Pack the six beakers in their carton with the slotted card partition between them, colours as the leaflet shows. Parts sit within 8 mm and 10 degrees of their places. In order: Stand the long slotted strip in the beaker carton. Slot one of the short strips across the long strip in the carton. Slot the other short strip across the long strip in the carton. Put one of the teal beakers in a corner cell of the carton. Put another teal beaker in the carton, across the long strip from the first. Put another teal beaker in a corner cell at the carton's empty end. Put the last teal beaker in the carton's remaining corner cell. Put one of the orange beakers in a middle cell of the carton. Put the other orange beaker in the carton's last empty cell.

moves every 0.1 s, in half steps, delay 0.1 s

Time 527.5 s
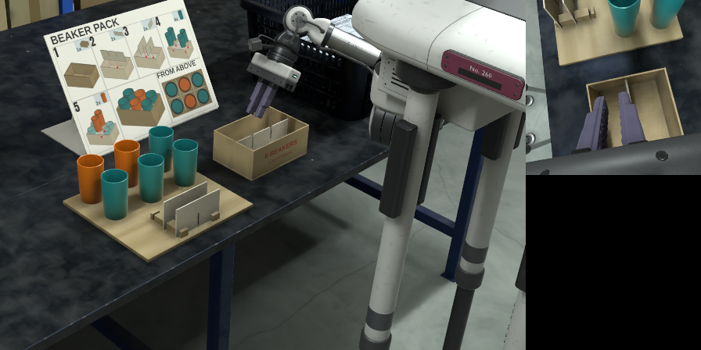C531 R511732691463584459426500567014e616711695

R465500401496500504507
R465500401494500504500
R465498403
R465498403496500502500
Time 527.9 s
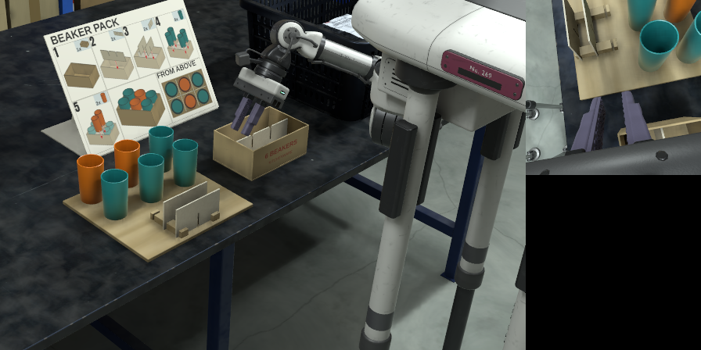C531 R504732669461581457426500568021e612714696

R465500401496500504504e454512511
R465500403496500504500
R465500405496500504500
R470510413496500504500
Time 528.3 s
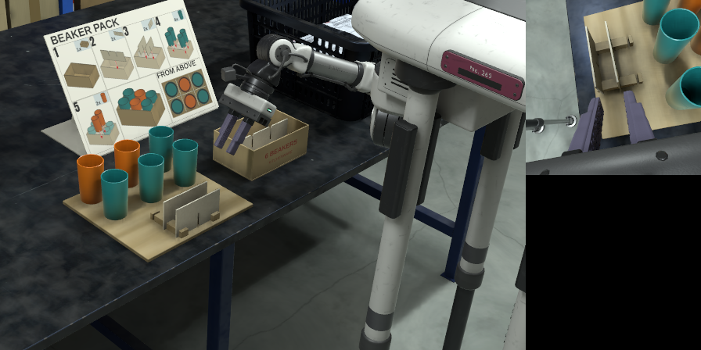C531 R497732648459580455426500568025e602715699

R474522425
R483528450498500502500
R491528472
R496516490
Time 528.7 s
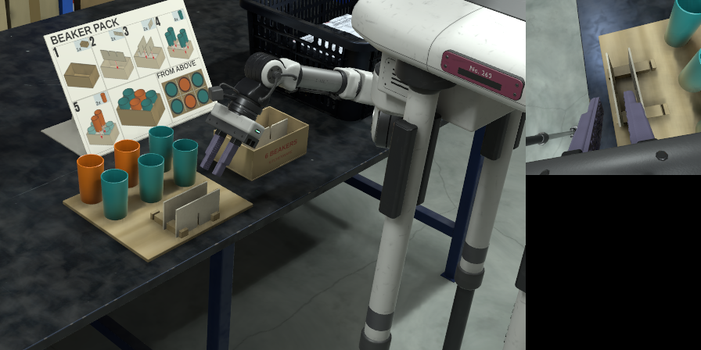C531 R491735633458578454426500568025e592716700

hold
hold
hold
R500518500500500500494
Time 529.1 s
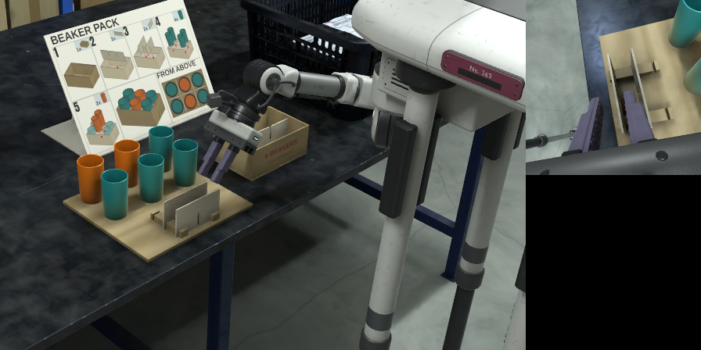C531 R491737631457578454426500568025e592718700

R500536500
R498548500
R498550498
R496544496500500500494
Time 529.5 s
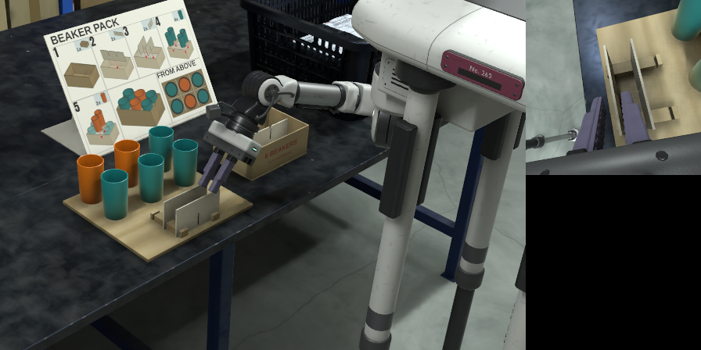C531 R490745631457578454426500568019e593721698

R496530494
R496516496500500500496
Re498508496
hold
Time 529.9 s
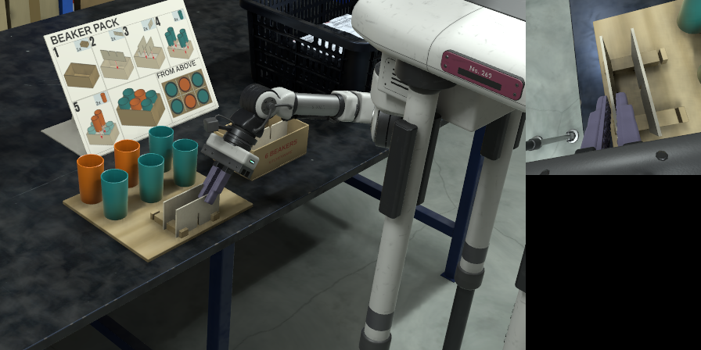C531 R490751630457577453426500568009e594724697

R500500500500500500497
hold
R500500500500500500497
hold
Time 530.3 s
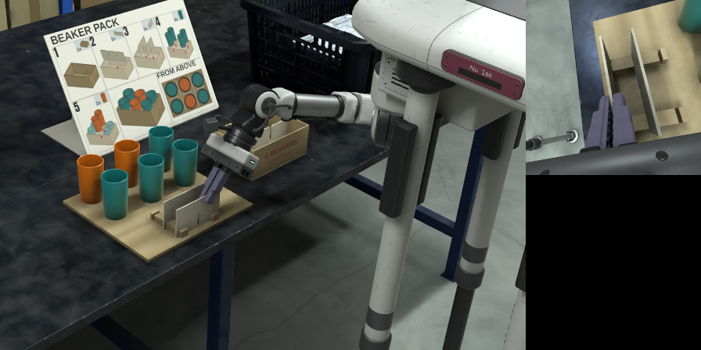C531 R490751630457578453426500567003e594725696

hold
R500476500500500500504
R500448500
R504420506500502500500
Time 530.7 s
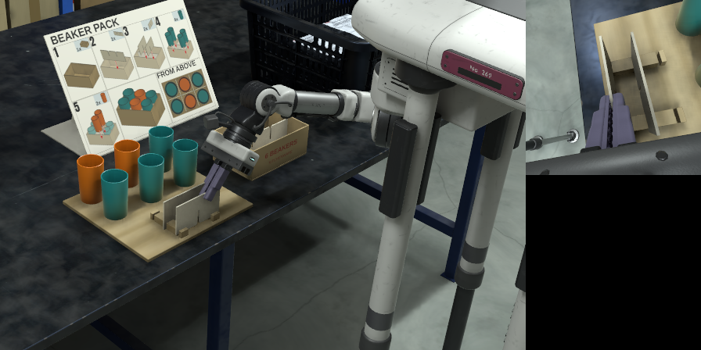C531 R489747631457578453426500568002e593724697

R508408518500508500500
R519420541500518500500
R530444567500528500500
R538470585498534500500e588498482
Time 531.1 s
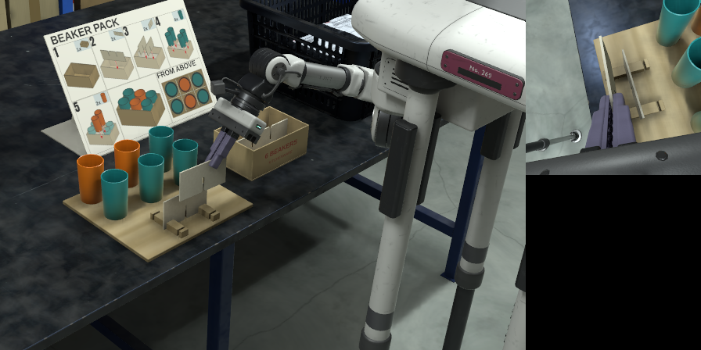C531 R492731637453578458433500574002e594715700

R542490589500536500500e593510471
R541500591500538500500
R541502591500538500500
R543502591500538500500
